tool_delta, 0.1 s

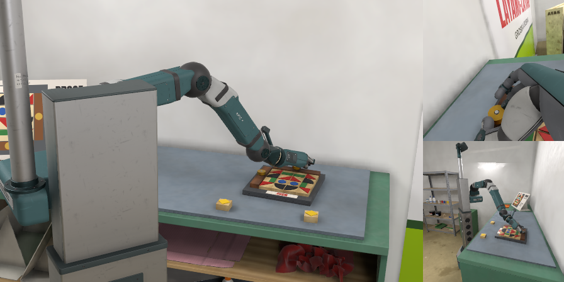R 305 758 1941, 17 55 82, 98 1 -21, 22, tips 16 22 107, 17 72 107, 6 44 74. Base. Camera 821, 1 33 94, 100 -2 0

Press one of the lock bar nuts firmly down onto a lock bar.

R507500496i500500500m500500501 B500500500
